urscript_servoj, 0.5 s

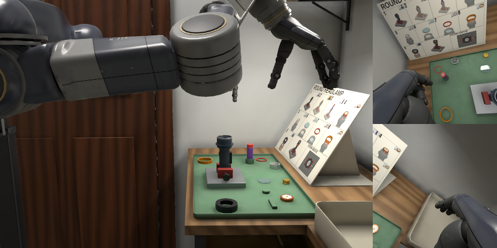R joints 2 98 -62 65 53 -99 53, 592 22 315, 0 0 -100, 100 0 0, 96, tips 15 -12 123, 21 106 124, 4 106 125, -13 107 122, -28 104 102. L joints 69 86 -53 79 76 -108 29, 459 430 254, -29 -27 -92, -86 -34 37, 72, tips 15 12 123, 15 -106 124, 6 -44 75, -10 -40 67, -21 -39 60. Torso joints 543. Base. Camera 357 -712 372, -1 98 -19, 100 1 -2
servoj([0.0372, 1.7172, -1.0820, 1.1329, 0.9181, -1.7239, 0.9191]) # right
rq_move(0) # right
set_thumb([0.015, -0.012, 0.123]) # right
set_index([0.021, 0.106, 0.124]) # right
set_middle([0.004, 0.106, 0.125]) # right
set_ring([-0.013, 0.107, 0.122]) # right
set_little([-0.028, 0.104, 0.102]) # right
servoj([1.2113, 1.4966, -0.9222, 1.3763, 1.3297, -1.8878, 0.5118]) # left
rq_move(64) # left
set_thumb([0.015, 0.012, 0.123]) # left
set_index([0.015, -0.106, 0.124]) # left
set_middle([0.006, -0.044, 0.075]) # left
set_ring([-0.010, -0.040, 0.067]) # left
set_little([-0.021, -0.039, 0.060]) # left
set_torso([0.543])
set_base([0.000, 0.000, 0.0000])

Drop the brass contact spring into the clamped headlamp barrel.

servoj([0.0393, 1.7119, -1.0839, 1.1411, 0.9162, -1.7232, 0.9243]) # right
servoj([0.7869, 1.5843, -1.1308, 1.1115, 1.1370, -1.9241, 1.0610]) # left
set_torso([0.546])
